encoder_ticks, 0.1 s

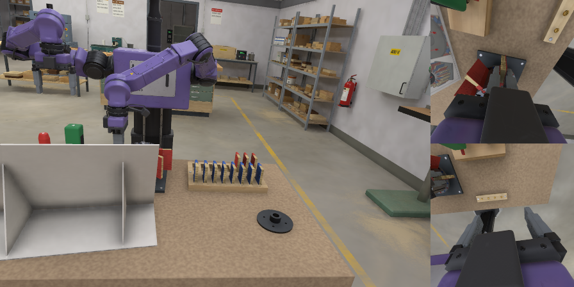R joints 147 80 58 125 -20 -132 94, 370 -318 289, 0 0 -100, 0 -100 0, 94. L joints 119 -12 52 74 -24 -73 -8, 472 -105 121, 0 0 -100, -100 5 0, 15. Torso joints 782. Base. Camera 1401 20 515, -91 21 -36, 18 98 10
3725,2957,2705,3472,1821,547,3112,94,3407,1907,2637,2894,1773,1216,1954,15,782,0,0,2048

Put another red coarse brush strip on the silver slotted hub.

3726,2957,2705,3473,1822,546,3113,94,3435,1923,2664,2895,1796,1171,1968,15,781,0,0,2048
